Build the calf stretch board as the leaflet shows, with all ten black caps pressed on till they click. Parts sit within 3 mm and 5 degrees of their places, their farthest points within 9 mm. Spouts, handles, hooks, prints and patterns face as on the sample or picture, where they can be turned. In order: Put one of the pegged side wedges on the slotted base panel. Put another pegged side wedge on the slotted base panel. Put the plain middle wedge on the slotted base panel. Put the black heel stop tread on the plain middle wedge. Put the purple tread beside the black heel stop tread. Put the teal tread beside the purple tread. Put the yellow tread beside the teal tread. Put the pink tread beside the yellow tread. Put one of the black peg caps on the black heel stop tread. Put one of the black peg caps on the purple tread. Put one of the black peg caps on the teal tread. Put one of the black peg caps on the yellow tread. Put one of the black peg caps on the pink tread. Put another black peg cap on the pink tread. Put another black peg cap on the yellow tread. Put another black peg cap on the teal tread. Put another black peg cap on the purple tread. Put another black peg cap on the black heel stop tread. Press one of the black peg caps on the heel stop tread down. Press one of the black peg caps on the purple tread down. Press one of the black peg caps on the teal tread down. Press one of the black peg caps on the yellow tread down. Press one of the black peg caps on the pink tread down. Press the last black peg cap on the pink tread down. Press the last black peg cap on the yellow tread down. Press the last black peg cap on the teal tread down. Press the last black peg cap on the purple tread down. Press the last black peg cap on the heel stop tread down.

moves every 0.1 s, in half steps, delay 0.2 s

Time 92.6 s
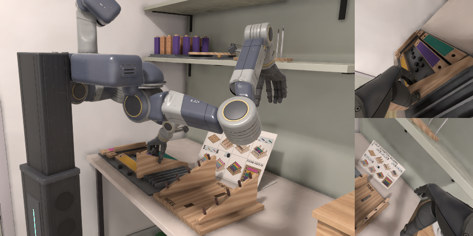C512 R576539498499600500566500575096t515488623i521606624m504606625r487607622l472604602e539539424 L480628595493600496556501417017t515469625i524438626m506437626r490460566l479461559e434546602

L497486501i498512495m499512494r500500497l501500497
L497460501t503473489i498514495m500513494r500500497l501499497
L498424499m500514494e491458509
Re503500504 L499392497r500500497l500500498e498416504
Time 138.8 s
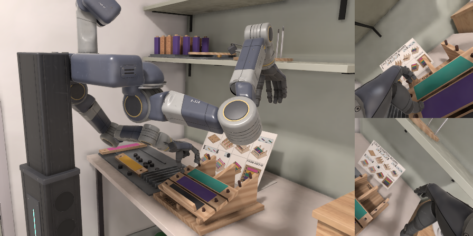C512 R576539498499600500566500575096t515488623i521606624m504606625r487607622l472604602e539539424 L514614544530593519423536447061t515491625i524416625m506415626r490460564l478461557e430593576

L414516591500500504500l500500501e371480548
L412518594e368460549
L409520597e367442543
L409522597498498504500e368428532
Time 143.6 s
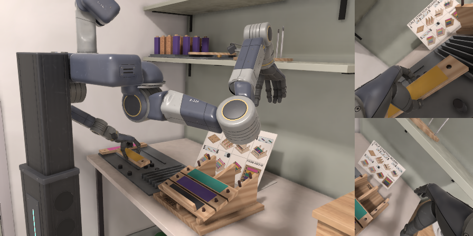C512 R576539498499600500566500575096t515488623i521606624m504606625r487607622l472604602e539539424 L446628618523596516421528446048t515486625i524423625m506422625r490460560l479460554e345550587

L592462415502500496500t501483497e586542552
L593472413r499499499l500499499e601558548
L593476413504500497500e621566541
L593480413504500497500t501481497i499509499e636568528
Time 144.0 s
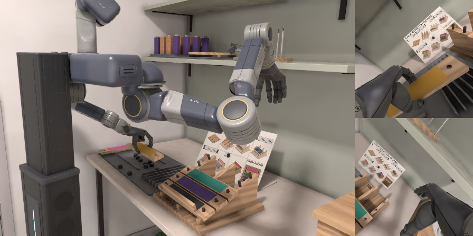C512 R576539498499600500566501575096t515488623i521606624m504606625r487607622l472604602e539539424 L465617601525595517421530446049t515486624i524423625m506423625r490459557l479459552e359552598

L595482414t501480497m500509498r500499499e644564514
L596484412502500496500e650558497
L595484410e652546482
L594484411502500496500e648534467
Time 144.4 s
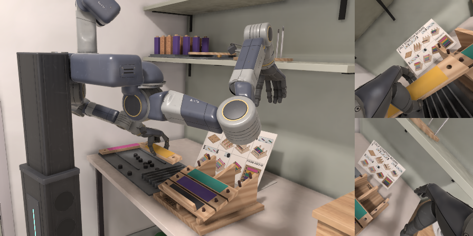C512 R576539498499600500566501575096t515488623i521606624m504606625r487607622l472604602e539539424 L486612583526595518422532446049t515486624i523423625m506423625r490458556l478459551e387566605

L594484411e643522455
L594484411502502496500e635512444
L596486412502502496500e626502437
L596488412502500496500e617492428
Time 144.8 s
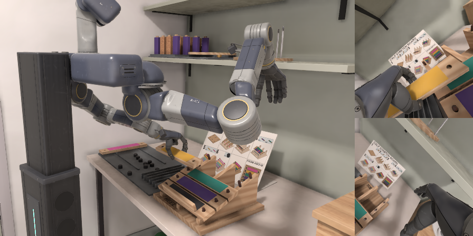C512 R576539498499600500566501575096t515488623i521606624m504606625r487607622l472604602e539539424 L508609564527594519422533446049t515486624i523423625m506423625r490457556l478459551e419574598

L596488412503500495500e607486421
L591492417e594480420
L584498426502502496500e576482424
L561508453e548490444
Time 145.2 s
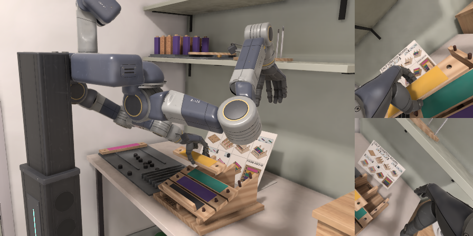C512 R576539498499600500566501575096t515488623i521606624m504606625r487607622l472604602e539539424 L529607545529593521423536447049t515486624i523423625m506423625r490457556l478459551e445573583

L536518478e522498466
L516512495
hold
hold
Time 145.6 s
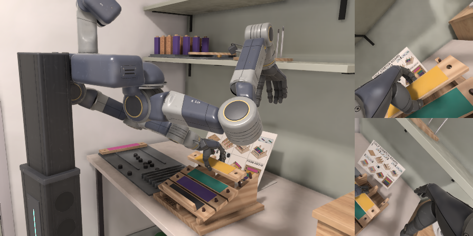C512 R576539498499600500566501575096t515488623i521606624m504606625r487607622l472604602e539539424 L543609534530593521423537447049t515486624i523423625m506423625r490457556l478459551e457571570

L496498498501500498500
hold
hold
hold
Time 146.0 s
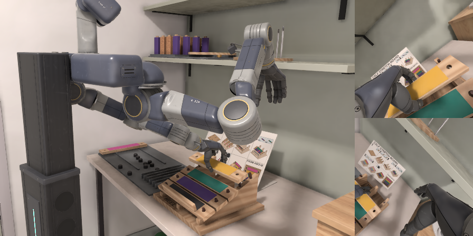C512 R576539498499600500566501575096t515488623i521606624m504606625r487607622l472604602e539539424 L544610534531593521423537448049t515486624i523423625m506423625r490457556l478459551e457571570

hold
L496496503
L495496502
hold
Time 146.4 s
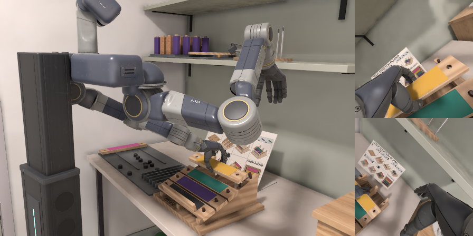C512 R576539498499600500566501575096t515488623i521606624m504606625r487607622l472604602e539539424 L544610534531593522423538448049t515486624i523423625m506423625r490457556l478459551e457571570

hold
hold
L502506501502500501500
L505512503504498500500
L503514504504498500500
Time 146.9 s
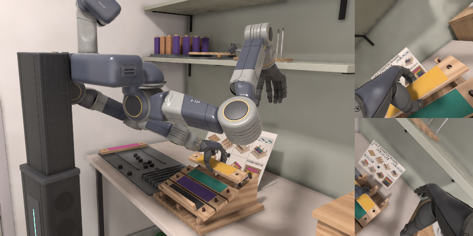C512 R576539498499600500566500575096t515488623i521606624m504606625r487607622l472604602e539539424 L544610534531593522423538448049t515486624i523423625m506423625r490457556l478459551e457571570

L503516504
L503516504
L503516504
hold
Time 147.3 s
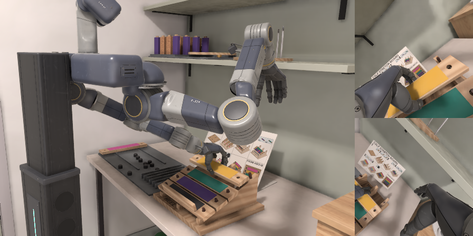C512 R576539498499600500566501575096t515488623i521606624m504606625r487607622l472604602e539539424 L545613535530592524424538448049t515486624i523423625m506423625r490457556l478459551e457572568

hold
L498498499
hold
Lt501485498i500507499m500506499
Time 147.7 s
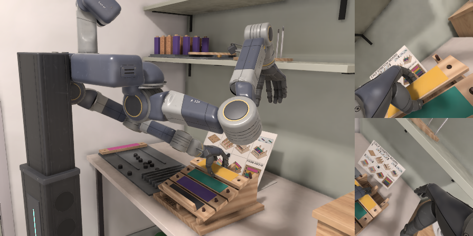C512 R576539498499600500566500575096t515488623i521606624m504606625r487607622l472604602e539539424 L546616535530592524424538448049t515486624i523423625m506423625r490457556l478459551e457573568

L497500501t500495500i500502500m500502500
Lt500501500i500499500m500499500
Lt500502500i500498500m500498500
Lt500503500i500497500m500497500
L496498498t500505500i500496500m500496500
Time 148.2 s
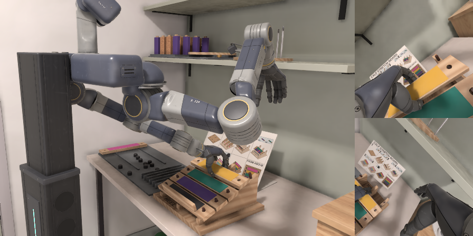C512 R576539498499600500566500575096t515488623i521606624m504606625r487607622l472604602e539539424 L546616535530592524424538448051t515487624i524422626m506422626r490457556l478459551e457573568

Lt500506500i500495500m500495500r500500503l500500503
L496496498r500501504l500501503
L492490498t500506500r500502507l501502506
L482472500500498500500t501506500r500501504
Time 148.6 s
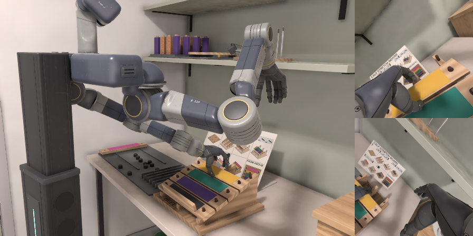C512 R576539498499600500566501575096t515488623i521606624m504606625r487607622l472604602e539539424 L546616535530592524424538448056t515488624i524417626m507417626r490458557l478459552e457573568

L469456511499494502500t501500500r500499503l500500503e497486519
L446464544498486504500t500498500r500500502l500500502e480492539
L424480580495476504500r500500502l500500502e458508555
L411496600495470504500e443518561
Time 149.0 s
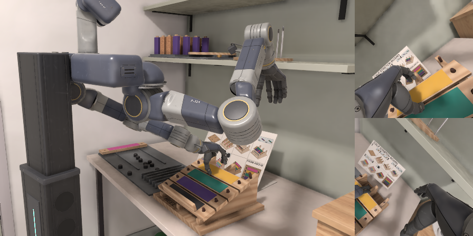C512 R576539498499600500566500575096t515488623i521606624m504606625r487607622l472604602e539539424 L543611536529593524424538446063t515494624i524416625m507415625r490459563l479461557e456571570

L410504607495468504500t500499500r500501501e436520557
L412510608495466506500r500501501e429520553
L414512608495466506500e423520548
L413516610495468504500e419520543
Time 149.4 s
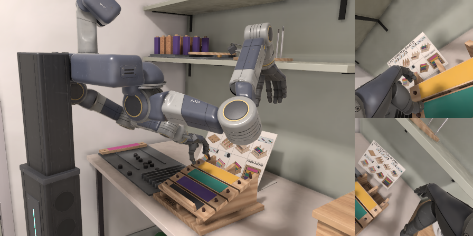C512 R576539498499600500566501575096t515488623i521606624m504606625r487607622l472604602e539539424 L525609556522594526436534431062t515492624i524416625m507415625r490459565l478461559e444574583

L415518611494468503500e414516539
L415518611494468503500e414514532
L416516609494468503500e413510524
L414516608494468503500e414508518
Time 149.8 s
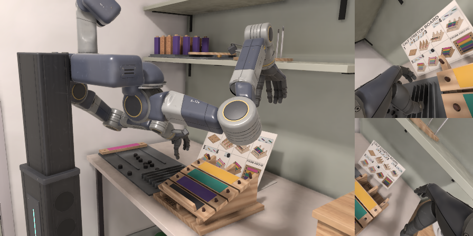C512 R576539498499600500566500575096t515488623i521606624m504606625r487607622l472604602e539539424 L507612579512596525454528416061t515491624i524416625m507415625r490460566l478461559e426579593

L416516609495468502500e416504515
L416518609493468501500e418504509
L414516608493468501500e426502504
L414516608493468501500e433500499
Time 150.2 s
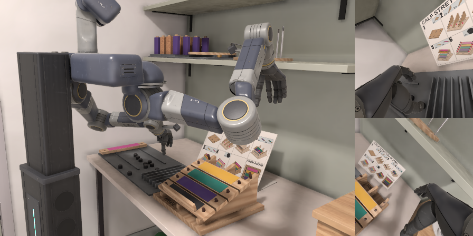C512 R576539498499600500566500575096t515488623i521606624m504606625r487607622l472604602e539539424 L488616603505597523475523406061t515491624i524416625m507415625r490460566l478461559e407580597

L416516609493468501500e441496496
L415516611493468501500e450494496
L414516608494468499500e458494498
L416516609495468497500e466492500
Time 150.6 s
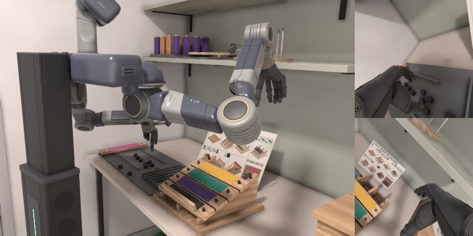C512 R576539498499600500566500575096t515488623i521606624m504606625r487607622l472604602e539539424 L470620627499599517498517401061t515491624i524416625m507415625r490460566l478461559e391581597

L416516609494468499500e477490501
L414516608494468499500e487488504
L414518608495468497500e495484509
L414520608495468497500e506480514
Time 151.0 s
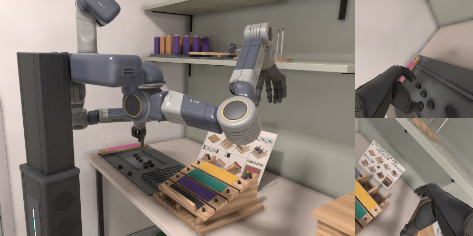C512 R576539498499600500566500575096t515488623i521606624m504606625r487607622l472604602e539539424 L454623648497599512519512403061t515491624i524416625m507415625r490460566l478461559e383579597

L417522608496468495500e518478518
L421524603497470496500e530478520
L428526591497474496500e543478522
L449530563498482499500e544482516
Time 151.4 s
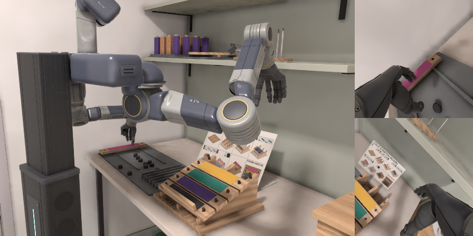C512 R576539498499600500566500575096t515488623i521606624m504606625r487607622l472604602e539539424 L433629675497600505545506411061t515491624i524416625m507415625r490460566l478461559e384575599

L473532535500490500500
L491520513
hold
hold
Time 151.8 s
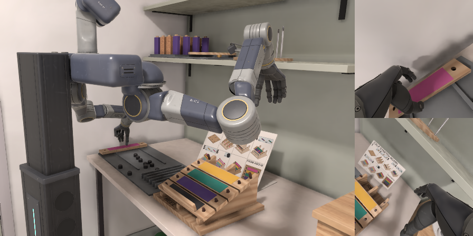C512 R576539498499600500566500575096t515488623i521606624m504606625r487607622l472604602e539539424 L421636690498600502558503418061t515491624i524415625m507415625r490460566l478461559e392571603

hold
L499500497
hold
L501500498
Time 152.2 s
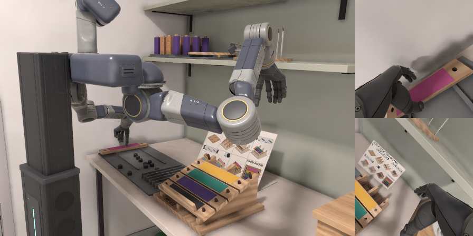C512 R576539498499600500566500575096t515488623i521606624m504606625r487607622l472604602e539539424 L421636690498600503558503419061t515491624i524415625m507415625r490460566l478461559e392571603

L502500496
L502500496
hold
hold
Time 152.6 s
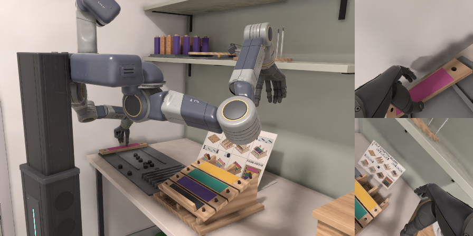C512 R576539498499600500566501575096t515488623i521606624m504606625r487607622l472604602e539539424 L421637690498600503558503418061t515491624i524415625m507415625r490460566l478461559e392572603

L498516499501498498500
L496530498
L496532498
L496522498
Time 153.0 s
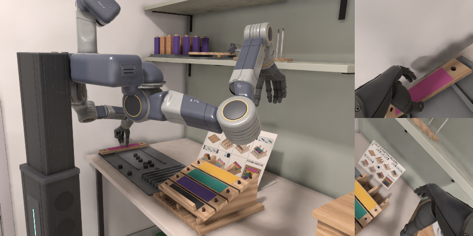C512 R576539498499600500566500575096t515488623i521606624m504606625r487607622l472604602e539539424 L422638690498600503558503419061t515491624i524415625m507415625r490460566l478461559e393572603

L499510497
hold
hold
hold
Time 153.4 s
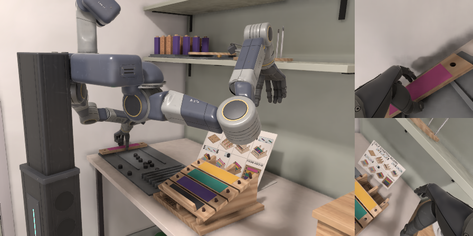C512 R576539498499600500566501575096t515488623i521606624m504606625r487607622l472604602e539539424 L421643690498600503559503419061t515491624i524415625m507415625r490460566l478461559e395574602

hold
hold
L498496499
hold
L496498498
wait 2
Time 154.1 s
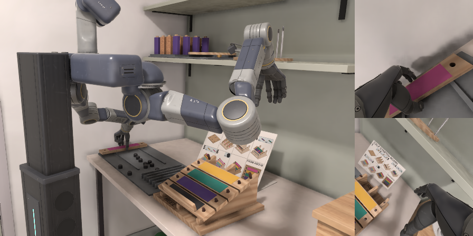C512 R576539498499600500566501575096t515488623i521606624m504606625r487607622l472604602e539539424 L421643690498600503559503419061t515491624i524415625m507415625r490460566l478461559e395573602

Lt500495500i500504500m500504500
L498498499i500505500m500505500
Lt500495500i500505500m500505500
Lt500496500i500505500m500505500
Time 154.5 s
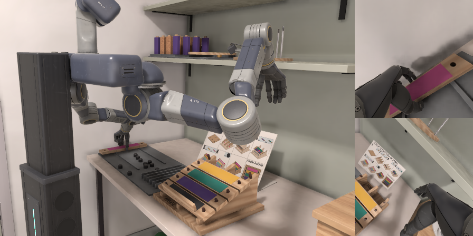C512 R576539498499600500566500575096t515488623i521606624m504606625r487607622l472604602e539539424 L421643690498600503559503419057t515489624i524417625m507417626r490460566l478461559e395574602

Lt500501500i500501500m500502500
Lt501489499i499505500m500505499r500500499l501500499
Lt501476496i499510498m499510497r500500497l501500497
Lt502467492i499515497m499514495
L499494497t502471493m499514496r500500497
L499472497i499515498m500515497r500500497l500500498
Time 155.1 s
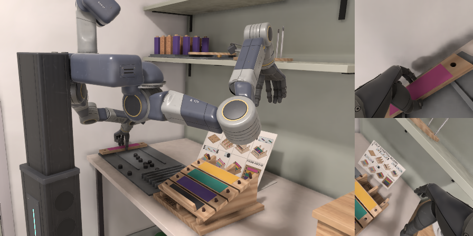C512 R576539498499600500566500575096t515488623i521606624m504606625r487607622l472604602e539539424 L421643690498600503559503419049t515486624i523421626m506421625r490460565l479461558e395573602

L504446493500502500500t502474495i499514498m500514497l500500498
L523428469502510501500t502476495i499513498m500512497r500500497l500499498
L547422441504518502500t501481497i499510499m500510498r500499497l501499498e454498494
L565432419504524502500t501483497i499509499m500509498l500499498e462502491
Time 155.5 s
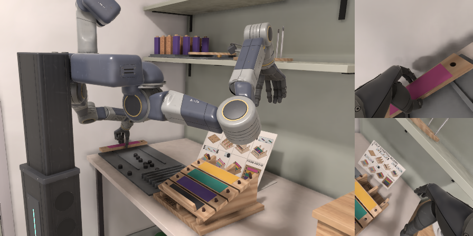C512 R576539498499600500566501575096t515488623i521606624m504606625r487607622l472604602e539539424 L422638689498600503558503419048t515485624i524422625m506422625r490460561l479460555e392573602

L576444407505528503500t501485498i499508499m500508498r500499498l500499498e475508491
L584456400505530503500t501486498r500499498l500499498e489512492
L588462397505530503500e502508496
L589468395505530503500t501483498r499499499e513506500
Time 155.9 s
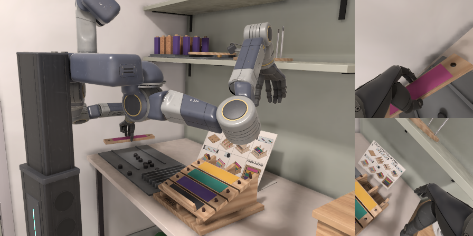C512 R576539498499600500566500575096t515488623i521606624m504606625r487607622l472604602e539539424 L435623674497600507543508410049t515485624i524422625m507422625r490459558l479459553e383574600

L587470394505532503500t501482497i499509499m499509498r499499499e521506502
L587472394506532501500t501481497e530504502
L586474396504532500500r500499499e540500505
L586474396504532500500e550498508
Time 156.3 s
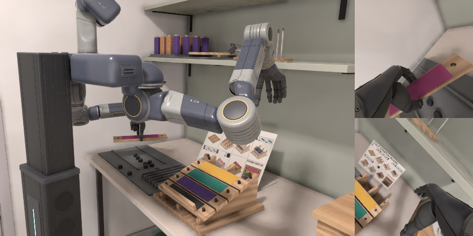C512 R576539498499600500566501575096t515488623i521606624m504606625r487607622l472604602e539539424 L454615652497599513522513403049t515486624i524422625m507422625r490458556l478458551e384575599

L586474396506532501500e559498508
L586474396507532499500e566494507
L585474398505530498500e572492504
L584472400505530498500e577490500
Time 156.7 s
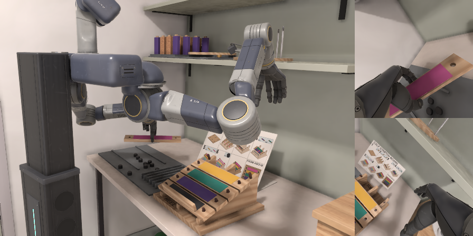C512 R576539498499600500566501575096t515488623i521606624m504606625r487607622l472604602e539539424 L473610630500598518498518402049t515486624i523422625m506422625r490457556l478458551e394575601

L582472399505532498500e581488495
L583472397506532497500e584486490
L583472397506532497500e587484485
L582472399506532497500e588482478
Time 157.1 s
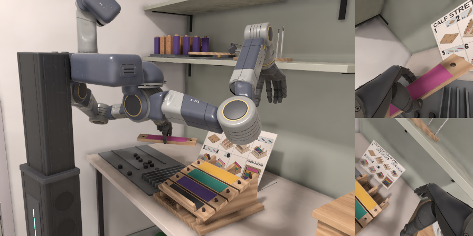C512 R576539498499600500566501575096t515488623i521606624m504606625r487607622l472604602e539539424 L492604608506597522475523406049t515486624i523422625m506422625r490457556l478458551e411573601

L582474399506530497500e586480473
L582474399506530497500e583478467
L584474400505532496500e579478462
L584476400505532494500e574478458
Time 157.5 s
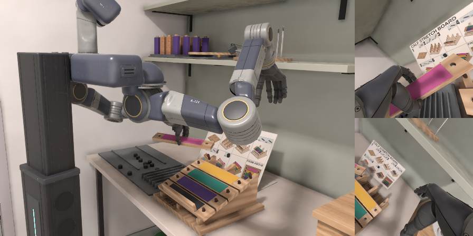C512 R576539498499600500566501575096t515488623i521606624m504606625r487607622l472604602e539539424 L512599585513596525455528415049t515486624i523422625m506422625r490457556l478458551e430569596

L583480401505532494500e570478453
L587484403505532494500t500481497i500509499m500509498e564480448
L588492406504532493500e559484443
L586512418503528495500e550490443
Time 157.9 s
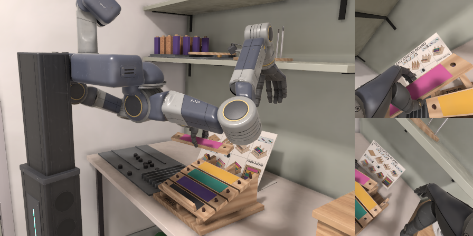C512 R576539498499600500566501575096t515488623i521606624m504606625r487607622l472604602e539539424 L531594563522594525437533430049t515486624i523422625m506422625r490457556l478458551e447564587

L578536437503524495500e537502447
L552546469502516496500e519512465
L526548498e504516484
L507532508499500497500
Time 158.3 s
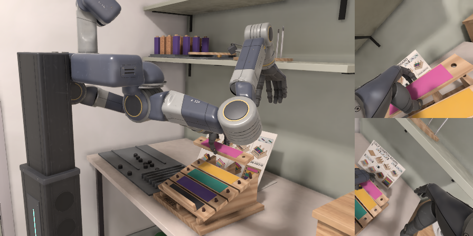C512 R576539498499600500566500575096t515488623i521606624m504606625r487607622l472604602e539539424 L551597545530593522425537445049t514486624i524422625m506422625r490457556l478458551e458562574

hold
L496498503
hold
hold
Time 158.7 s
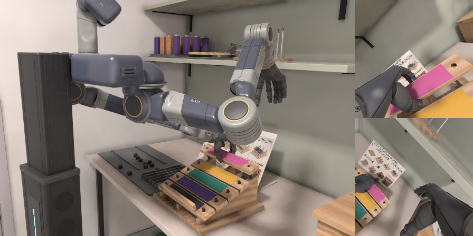C512 R576539498499600500566501575096t515488623i521606624m504606625r487607622l472604602e539539424 L555604545531593521424538447049t514486624i524422625m506422625r490457556l478458551e459565572

hold
L495498502
L495498502
Lt501482497
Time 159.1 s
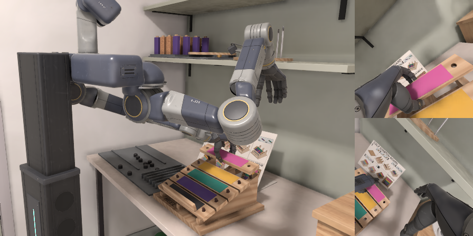C512 R576539498499600500566500575096t515488623i521606624m504606625r487607622l472604602e539539424 L555604545531593521424538447049t514486624i524422625m506422625r490457556l478458551e459565572

hold
hold
L496502498
L496508498497500501500
L498512499
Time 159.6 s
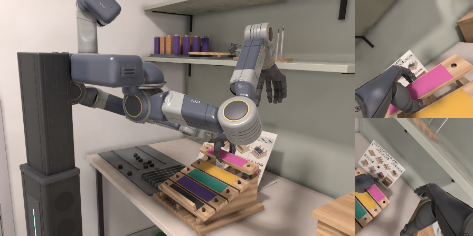C512 R576539498499600500566501575096t515488623i521606624m504606625r487607622l472604602e539539424 L555604545531593521424538447049t514486624i524422625m506422625r490457556l478458551e458565573

L499512502
L501512503
L501512503
L501514503
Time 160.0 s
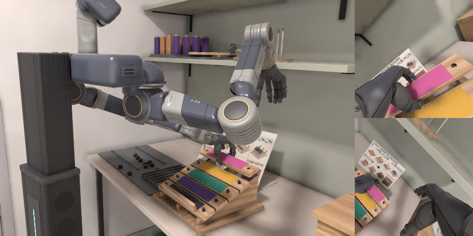C512 R576539498499600500566501575096t515488623i521606624m504606625r487607622l472604602e539539424 L555607545531593520424537447049t514486624i524422625m506422625r490457556l478458551e458566572

L503514504t502482497
L501508503
hold
hold
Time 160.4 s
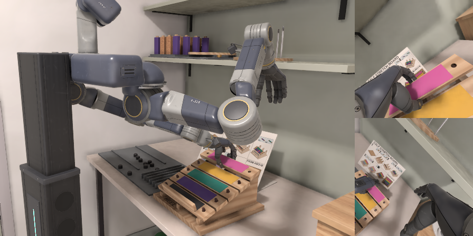C512 R576539498499600500566501575096t515488623i521606624m504606625r487607622l472604602e539539424 L556610546531593520424537447049t515486624i524422625m506422625r490457556l478458551e458567571

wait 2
L497500501t501486498i499507499m500506499
Lt500495500i500502500m500502500
L496498498t500501500i500499500m500499500
Lt500502500i500498500m500498500
